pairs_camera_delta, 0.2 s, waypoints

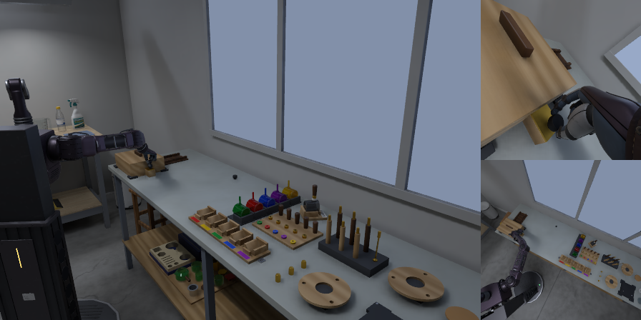R -541 27 2082, 2 95 31, 54 -27 80, 4, tips 0 27 104, 25 50 105, 5 38 58, -8 34 53, -18 34 47. Base. Camera 732, -2 -95 -31

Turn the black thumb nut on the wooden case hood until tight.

position x=+0 y=+0 z=+0 grip=-4 thumb thumb_x=+13 thumb_y=+11 thumb_z=-3 index index_x=-6 index_y=-11 index_z=-4 middle middle_x=+0 middle_y=+0 middle_z=+0 ring ring_x=+0 ring_y=+0 ring_z=+0 little little_x=+0 little_y=+0 little_z=+0 | base forward=+0 left=+0 turn_left=+0.0
